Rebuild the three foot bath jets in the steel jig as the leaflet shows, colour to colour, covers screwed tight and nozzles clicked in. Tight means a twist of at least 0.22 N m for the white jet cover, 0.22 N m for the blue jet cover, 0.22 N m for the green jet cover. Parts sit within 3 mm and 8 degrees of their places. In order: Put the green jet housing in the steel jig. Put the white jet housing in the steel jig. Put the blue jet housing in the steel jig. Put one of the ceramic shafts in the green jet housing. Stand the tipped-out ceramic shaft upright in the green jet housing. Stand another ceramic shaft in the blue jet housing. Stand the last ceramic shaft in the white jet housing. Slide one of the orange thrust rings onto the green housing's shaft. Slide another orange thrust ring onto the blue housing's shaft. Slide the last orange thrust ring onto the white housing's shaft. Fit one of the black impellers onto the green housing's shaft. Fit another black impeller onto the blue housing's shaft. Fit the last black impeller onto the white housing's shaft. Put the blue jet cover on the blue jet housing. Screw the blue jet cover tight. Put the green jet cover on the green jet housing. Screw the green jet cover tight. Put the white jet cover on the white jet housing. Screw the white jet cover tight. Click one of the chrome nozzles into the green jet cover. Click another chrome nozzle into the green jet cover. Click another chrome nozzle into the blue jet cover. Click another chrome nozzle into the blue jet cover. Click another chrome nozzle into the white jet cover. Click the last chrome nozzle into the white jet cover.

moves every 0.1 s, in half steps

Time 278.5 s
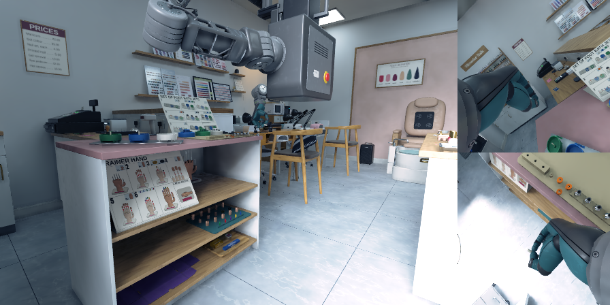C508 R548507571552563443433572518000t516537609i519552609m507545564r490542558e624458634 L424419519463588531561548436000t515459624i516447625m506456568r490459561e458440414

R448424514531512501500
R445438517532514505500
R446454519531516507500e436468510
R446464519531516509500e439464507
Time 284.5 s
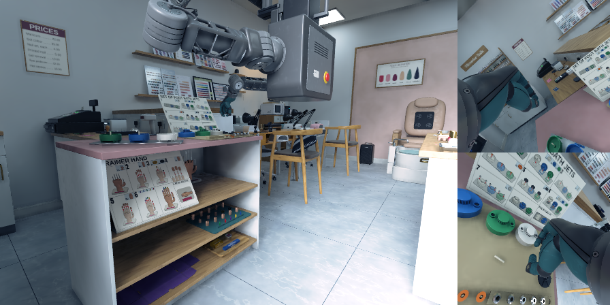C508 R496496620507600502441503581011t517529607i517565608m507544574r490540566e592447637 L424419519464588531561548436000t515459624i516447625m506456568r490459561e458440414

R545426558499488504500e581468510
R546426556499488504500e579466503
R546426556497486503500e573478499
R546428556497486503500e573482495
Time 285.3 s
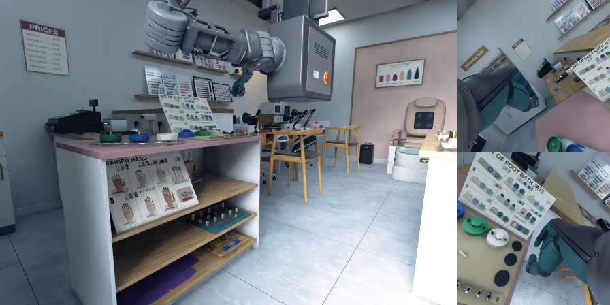C508 R515465644501600500427501569011t517529607i517565608m507544574r490540566e622438636 L424419519464588531561548436000t515459624i516447625m506456568r490459561e458441414

R530452538499494502500
R526460533499496502500
R522466525
R517474520500498500500
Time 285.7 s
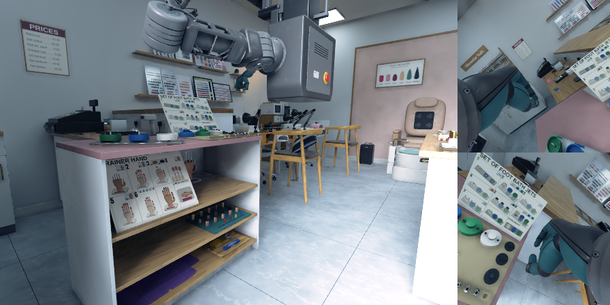C508 R521456652500600500425500566011t517529607i517565608m507544574r490540566e626437635 L424419519464588531561548436000t515459624i516447625m506456568r490459561e458441414

R512480514
R506488508
hold
R500500500
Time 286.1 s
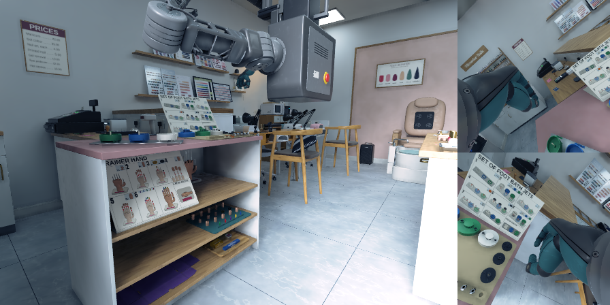C508 R523453654500600500424500565011t517529607i517565608m507544574r490540566e627436634 L424419519463588531561548436000t515459624i516447625m506456568r490459561e458441414

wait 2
Lt500499499i500499500
Lt500511502i499486503m500500501
Lt500529504i498466503m500500502r500500501
Lt500542502i497463501m500499503r500501503
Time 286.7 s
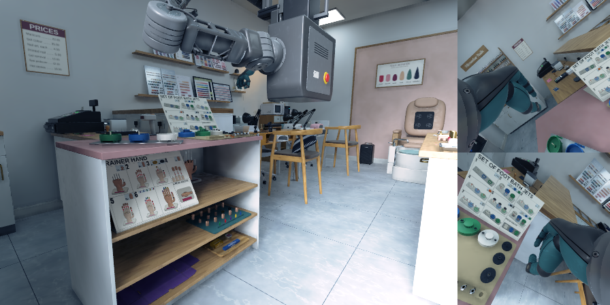C508 R523453654500600500424500565011t517529607i517565608m507544574r490540566e627436634 L424419519464588531561548436021t515476627i515424629m506456569r490459561e458441414

Lt501541498i500464496m500499503r500501505
Lt500529495i501478495m500500502
Lm500500502
Li500490497m500501503
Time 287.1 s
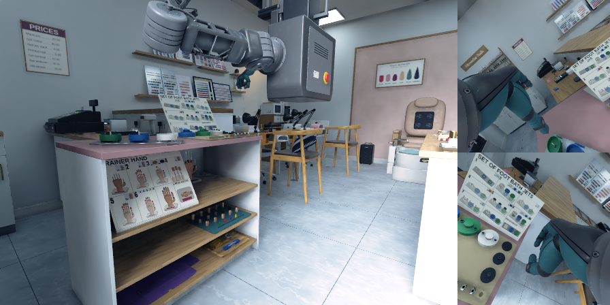C508 R523453654500600500424500565011t517529607i517565608m507544574r490540566e627436634 L424419519464588531561548436069t515511623i515400625m506456572r490460566e458441414

Li500493498
L503506505t500485501i500510500
L509514513501500498500t501483500i500511502
L518524524499502496500t500485497i500513500
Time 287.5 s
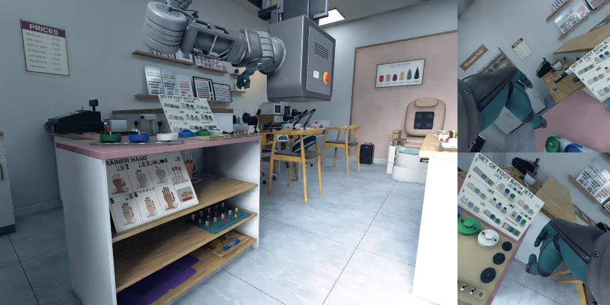C508 R523453654500600500424500565011t517529607i517565608m507544574r490540566e627436634 L425420520464588531561548436055t515501624i515405626m506457574r490460566e457441415

L523534534499502496500t500490492i500511490
L528546544500504494500t501488484i500510488
L536556555498504491500t501489486i501511484
L542564563499506489500t501489490i501510490
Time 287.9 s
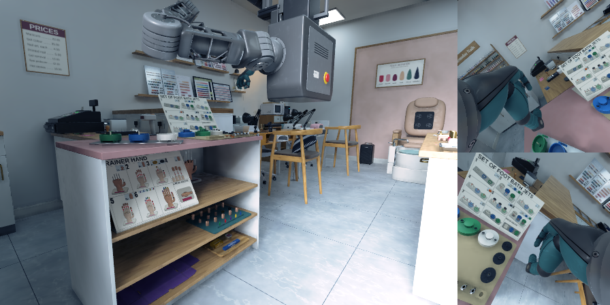C508 R523453654500600500424500565011t517529607i517565608m507544574r490540566e627436634 L433432531470590531562543434030t516484608i516421611m506457574r490460566e454444420

L545568566498506487500t500490496i501510494e475520549
L544570568498506485500t501487499i501509499
L544568568498508485500t501491500i502512500
L544570568499508483500i501505500
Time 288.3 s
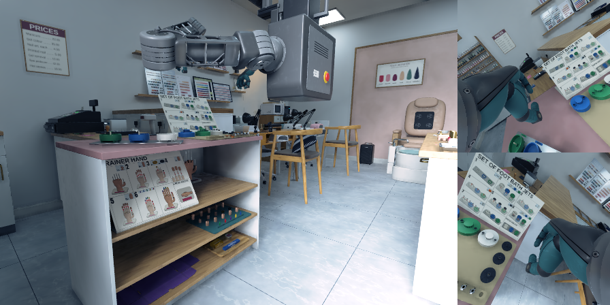C508 R523453654500600500424500565011t517529607i517565608m507544574r490540566e627436634 L442445544481593531562536431013t517472607i517432608m506457574r490460566e448450432

L544570568499508483500t501498500i501505500
L544572568497508482500t500502500i500501499
L544570568498508480500t499504499i500504499m500500498r500500498
L544570568498508480500t500498500i500502500m500500499r500500501
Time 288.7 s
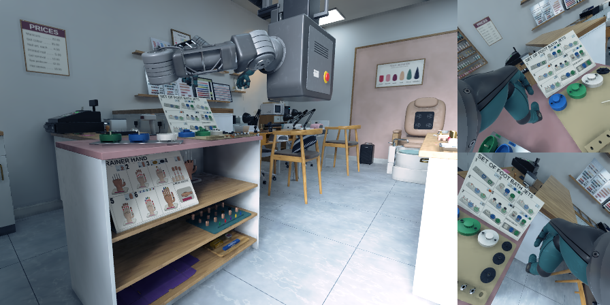C508 R523453654500600500424500565011t517529607i517565608m507544574r490540566e627436634 L452460559496595530563526426011t517472607i518437607m506457574r490460566e445458446

L542570567499510481500t500500499i500501500r500500501e500534556
L542570567499510481500t500497499i500502499m500500499r500500499e504534557
L544570568499508483500t500501500i500501500m500500501r499500500e505538558
L546572568499508483500t500498499i500503499m500500499r500500498
